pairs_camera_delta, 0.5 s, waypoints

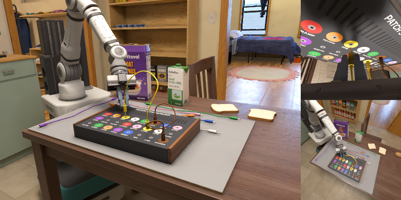R -99 18 904, 17 90 -39, 96 -7 26, 10. Base. Camera 392, -3 -95 -30

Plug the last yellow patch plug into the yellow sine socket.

position x=+2 y=+3 z=-2 rotation rx=+0.7 ry=+0.1 rz=+0.3 grip=-10
